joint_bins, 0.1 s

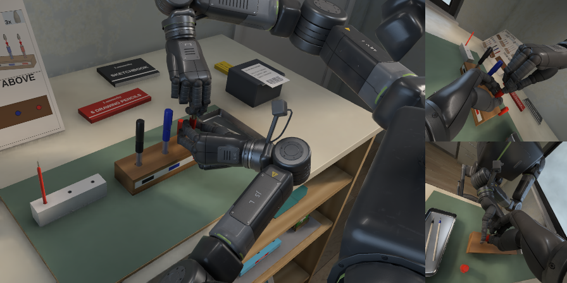R joints 109 36 -89 76 133 -104 -95, 481 -169 935, -1 0 -100, -81 59 1, 0, tips 19 41 124, 25 58 126, 6 47 122, -10 43 56, -22 42 51. L joints 54 -14 -80 98 -42 -108 153, 476 -166 893, 85 -49 -21, -50 -87 0, 8, tips 15 -35 125, 23 -57 125, 6 -58 125, -10 -43 56, -22 -42 51. Torso joints 174. Base. Camera 136 432 1376, 35 -72 -60, -85 -51 12

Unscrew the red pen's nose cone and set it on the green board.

129 127 129 126 129 126 129 0 128 127 128 128 129 128 128 130 128 128 128 128 128 128 128 128 128 128 128 128 128 128 0 128 128 128 128 128 128 128 128 128 128 128 128 128 128 128 128 128 128 128
